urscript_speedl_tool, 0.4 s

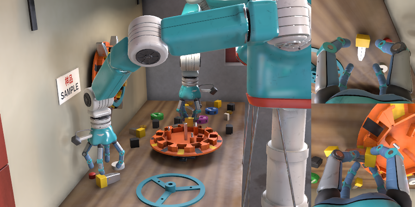R 106 498 1446, -3 100 0, -83 -3 -56, 33, tips 0 -19 122, 28 0 122, 0 27 122, -18 0 122. L -179 528 1122, 0 100 0, -100 0 6, 67, tips 0 40 124, 41 0 123, 0 -40 123, -41 0 123. Base. Camera 592, -1 29 96, 100 5 0

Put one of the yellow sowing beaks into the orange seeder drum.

speedl(in_tool([0.002, -0.001, 0.012, -0.03, -0.01, 0.00]), a=5) # right
rq_move(219) # right
set_thumb([0.000, 0.000, 0.000]) # right
set_index([0.000, 0.000, 0.000]) # right
set_middle([0.000, 0.000, 0.000]) # right
set_ring([0.000, 0.000, 0.000]) # right
speedl(in_tool([0.000, 0.000, 0.000, 0.00, 0.00, 0.00]), a=5) # left
rq_move(119) # left
set_thumb([0.000, 0.000, 0.000]) # left
set_index([0.000, 0.000, 0.000]) # left
set_middle([0.000, 0.000, 0.000]) # left
set_ring([0.000, 0.000, 0.000]) # left
set_base([0.000, 0.000, 0.000])
